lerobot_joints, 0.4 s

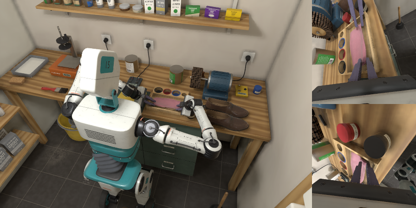R joints 119 97 -120 125 -78 52 -76, 427 -301 37, 46 49 -75, -85 0 -52, 18. L joints 114 9 -114 118 56 -46 32, 426 -119 37, 46 -47 -75, -85 0 -52, 18. Torso joints 321. Base. Camera -596 -485 1149, 66 22 -72, 30 -96 -3
{"right_j1.pos": 119.3, "right_j2.pos": 97.2, "right_j3.pos": -120.3, "right_j4.pos": 124.6, "right_j5.pos": -78.0, "right_j6.pos": 51.8, "right_j7.pos": -75.6, "right_grip.pos": 14, "left_j1.pos": 114.4, "left_j2.pos": 8.9, "left_j3.pos": -113.8, "left_j4.pos": 117.6, "left_j5.pos": 56.4, "left_j6.pos": -46.4, "left_j7.pos": 31.5, "left_grip.pos": 14, "t1.pos": 320.7, "forward.pos": 0.0, "left.pos": 0.0, "turn_left.pos": 0.0}

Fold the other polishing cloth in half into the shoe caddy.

{"right_j1.pos": 119.7, "right_j2.pos": 97.7, "right_j3.pos": -119.4, "right_j4.pos": 124.9, "right_j5.pos": -77.6, "right_j6.pos": 53.0, "right_j7.pos": -75.6, "right_grip.pos": 14, "left_j1.pos": 115.3, "left_j2.pos": 9.3, "left_j3.pos": -113.3, "left_j4.pos": 118.2, "left_j5.pos": 57.6, "left_j6.pos": -46.5, "left_j7.pos": 31.0, "left_grip.pos": 14, "t1.pos": 320.7, "forward.pos": 0.0, "left.pos": 0.0, "turn_left.pos": 0.0}
